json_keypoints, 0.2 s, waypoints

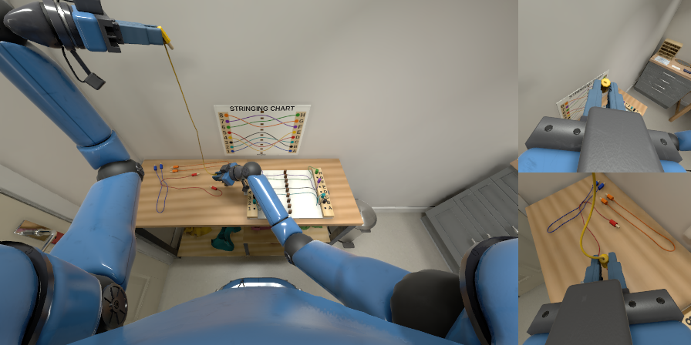R 585 193 939, 31 76 -58, 92 -38 0, 15. L 569 222 1480, 56 -79 -23, -81 -58 0, 14. Base. Camera 106 0 1597, 60 -1 -80, -1 -100 0
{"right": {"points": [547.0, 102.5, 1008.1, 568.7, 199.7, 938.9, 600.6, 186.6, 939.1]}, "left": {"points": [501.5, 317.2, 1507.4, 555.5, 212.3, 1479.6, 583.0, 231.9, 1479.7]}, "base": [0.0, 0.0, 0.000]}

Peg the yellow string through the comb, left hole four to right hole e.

{"right": {"points": [523.3, 62.7, 1040.5, 557.6, 155.5, 971.9, 575.5, 146.8, 971.9]}, "left": {"points": [486.1, 305.5, 1473.8, 544.3, 205.5, 1440.3, 560.7, 217.0, 1440.3]}, "base": [0.1, -0.1, 0.000]}
